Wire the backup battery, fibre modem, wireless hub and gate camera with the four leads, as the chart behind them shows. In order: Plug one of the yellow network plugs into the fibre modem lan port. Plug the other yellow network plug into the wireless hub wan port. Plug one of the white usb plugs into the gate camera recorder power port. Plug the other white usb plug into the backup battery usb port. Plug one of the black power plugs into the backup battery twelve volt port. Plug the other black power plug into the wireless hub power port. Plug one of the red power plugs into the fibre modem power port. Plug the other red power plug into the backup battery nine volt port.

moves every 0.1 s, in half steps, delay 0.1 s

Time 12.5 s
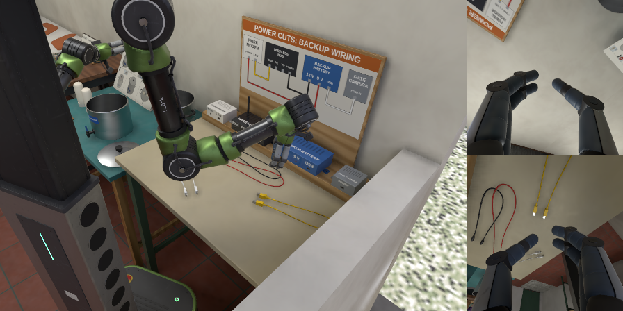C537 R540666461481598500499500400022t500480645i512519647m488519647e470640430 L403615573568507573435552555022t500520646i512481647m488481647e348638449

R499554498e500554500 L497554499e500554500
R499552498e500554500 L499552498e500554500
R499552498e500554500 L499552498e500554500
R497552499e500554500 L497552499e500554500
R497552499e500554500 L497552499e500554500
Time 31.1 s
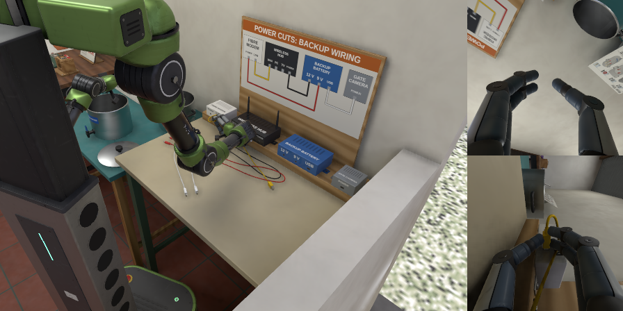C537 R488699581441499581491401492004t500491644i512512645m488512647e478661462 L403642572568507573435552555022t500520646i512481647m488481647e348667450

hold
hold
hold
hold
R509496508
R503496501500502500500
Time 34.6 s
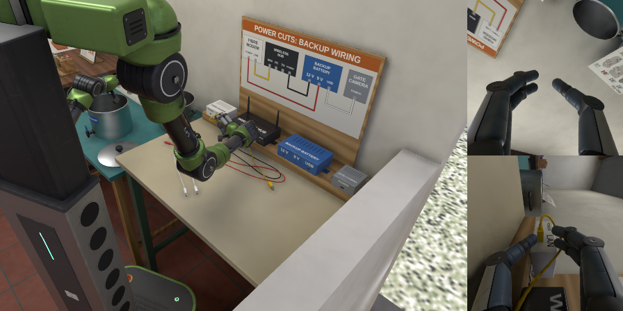C537 R491694574441499581491401492022t500480645i512519647m488520646e476664455 L403643573568507573435552555022t500520646i512481647m488481647e348667450

R477414461500500500500m500499500
R476396466m500499501
R479394473m500499500
R481404481
R488434487
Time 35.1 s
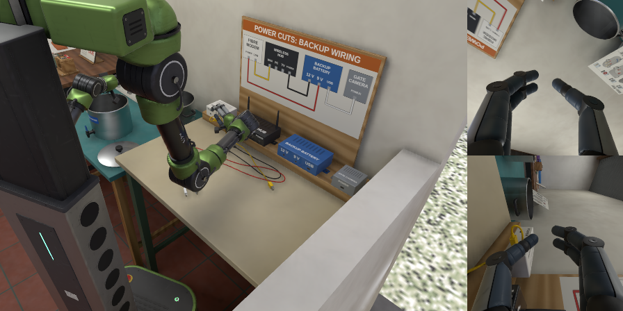C537 R487677568442499581491401492021t500480645i512519647m488519647e471666448 L403643573568507573435552555022t500520646i512481647m488481647e348667450

R492462494m500499500
R497484497
hold
hold
hold
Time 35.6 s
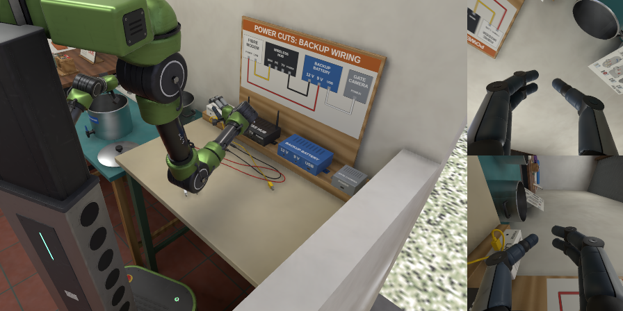C537 R486671567441499581491401492021t500480645i512519647m488518647e471666448 L403643573568507573435552555022t500520646i512481647m488481647e348667450

R514498479498496486500
R532496454495492472500
R552494427492488454500
R565494408488486443500
R572492397483484438500
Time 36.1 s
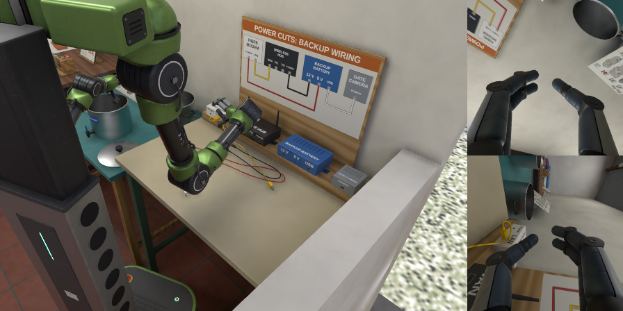C537 R495671555438518577467406495021t500480645i512519647m488518647e472667446 L403643573568507573435552555022t500520646i512481647m488481647e348667450

R575492392479486435500
R575490392476486436500
R574490390474488437500
R574490390470490440500
R574488390467492443500
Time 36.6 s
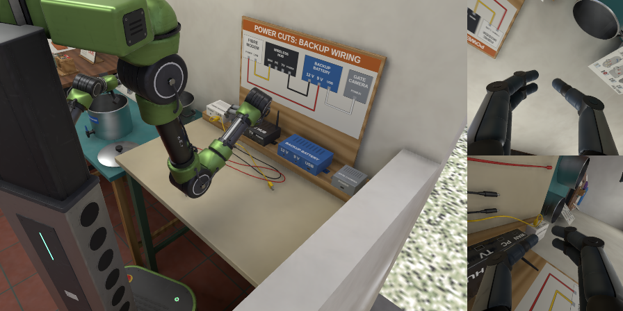C537 R509670536447552567433426504021t500480645i512519647m488518647e473667444 L403643573568507573435552555022t500520646i512481647m488481647e348667450

R574488390463494444500
R574486390460494448500
R572486391457496451500
R570484392454496454500
R570484390451496457500
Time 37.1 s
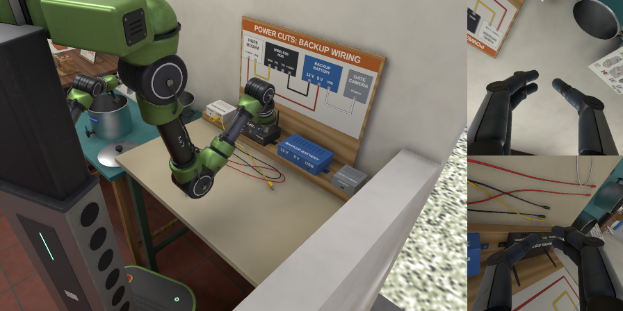C537 R525668513470583546411458517021t500480645i512519647m488518647e475667444 L403643573568507573435552555022t500520646i512481647m488481647e348667450

R568484390448496462500
R568486390443498466500
R565486393440498471500
R553488408447498477500
R540488428455498485500
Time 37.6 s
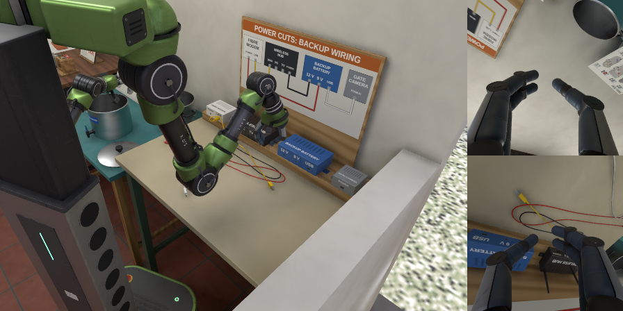C537 R539666491490599511404488525021t500480645i512519647m488518647e479666446 L403643573568507573435552555022t500520646i512481647m488481647e348667450

R524492457472498490500
hold
R503498491
R499498496497500499500
hold
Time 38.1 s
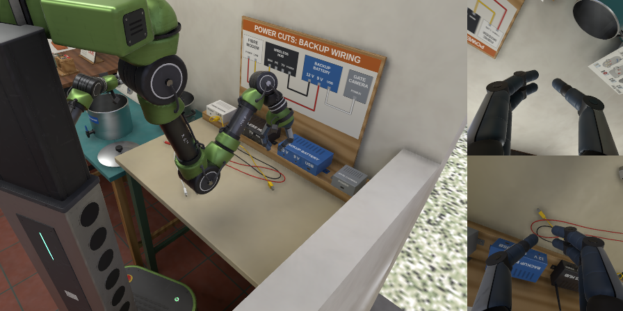C537 R542666485494600499403495525021t500480645i512519647m488518647e479665447 L403643573568507573435552555022t500520646i512481647m488481647e348667450

hold
hold
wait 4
R509524503500512500500
R521552508497526499500
R535586512496540495500
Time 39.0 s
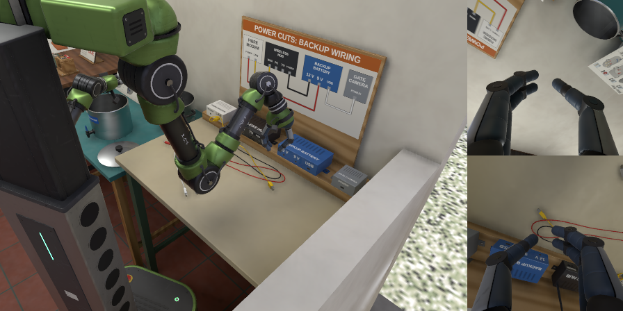C537 R544669486494600499405495531021t500480645i512519647m488518647e479665447 L403643573568507573435552555022t500520646i512481647m488481647e348667450

R543608518495550491500
R548622520496558489500
R550622520498558488500
R543604516501552491500
R533580512505540494500
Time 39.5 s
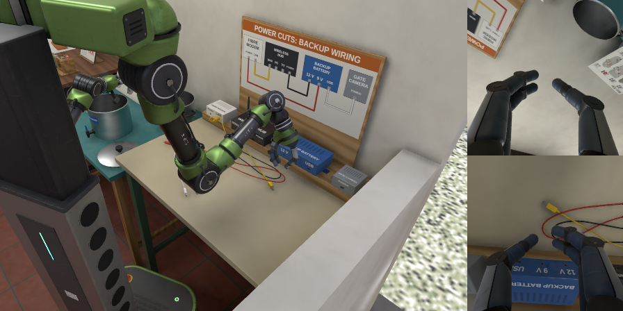C537 R553692490499600498423501564021t500480645i512519647m488518647e480665448 L403643573568508573435552555022t500520646i512481647m488481647e348667450

R521548506506526498500
hold
hold
hold
hold
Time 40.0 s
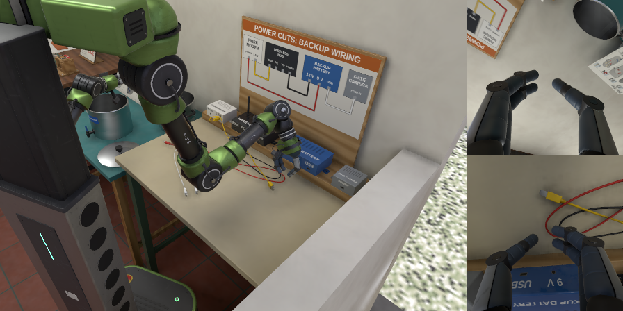C537 R556698491500600500431500572021t500480645i512519647m488518647e481664449 L403643573568507573435552555022t500520646i512481647m488481647e348667450

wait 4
R497498499
R497500499
R497512499
R496526499
R495538497
R493542498
R495538497
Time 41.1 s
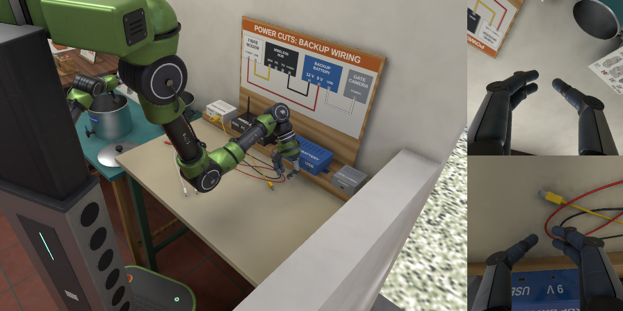C537 R556703491500600500431500572021t500480645i512519647m488518647e480665448 L403643573568507573435552555022t500520646i512481647m488481647e348667450

R495532497
R497522499501500497500
R499516498
hold
R499504498
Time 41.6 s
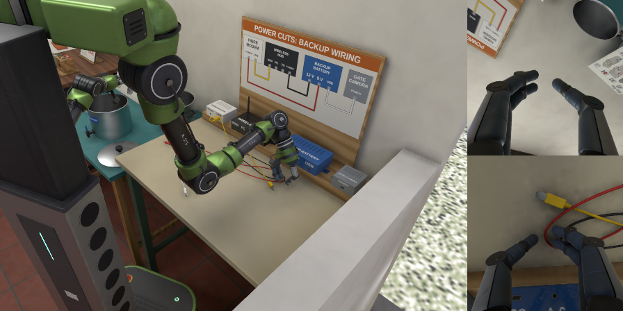C537 R555708491500600500430500572021t500480645i512519647m488518647e479665447 L403643573568507573435552555022t500520646i512481647m488481647e348667450

R499500498500500500500
Rt500503500i500497500m500496500
Rt500504500i500495500m500494500
Rt500504500
Rt500504500i500495500m500494500
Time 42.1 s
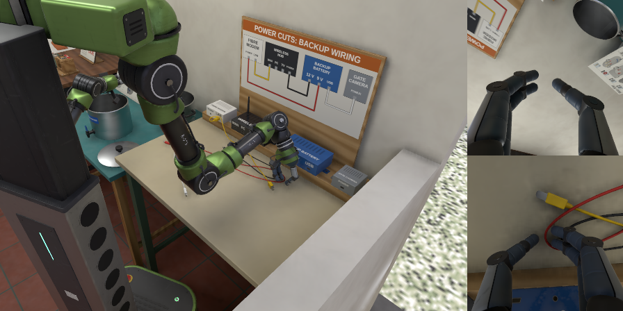C537 R555709491500600500430500572015t500483645i512516647m488514647e479665447 L403643573568507573435552555022t500520646i512481647m488481647e348667450

Rt500504500i500495500m500494500
Rt500504500i500495500m500494500
Rt500504500i500495500m500494499
Rt500504500i500495500m500494499
Rt500505500i500494500m500494500
